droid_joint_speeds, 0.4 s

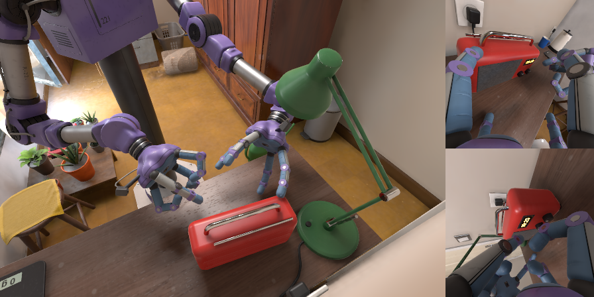R joints -16 22 124 7 -50 -95, 606 -358 151, 92 -12 -38, -18 71 -68, 15, tips 0 0 179, 34 0 132, 0 34 132, -34 0 132. L joints 56 -19 20 85 -89 91, 689 -228 129, -9 -92 -38, -35 -33 88, 195, tips 0 110 179, 111 4 178, 0 -110 179, -110 0 179. Camera 809 -563 650, -33 57 -75, 88 47 -3

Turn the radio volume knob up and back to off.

[0.34, -0.64, -0.20, -0.13, -0.67, -0.81, 0.92, 0.000, 0.000, 0.000, 0.000, 0.000, 0.000, 0.000, 0.000, 0.000, 0.000, 0.000, 0.000, 0.00, -0.01, -0.01, -0.09, 0.03, 0.03, 0.00, 0.000, 0.000, 0.000, -0.003, -0.006, 0.001, 0.000, 0.000, 0.000, 0.000, 0.000, 0.000]
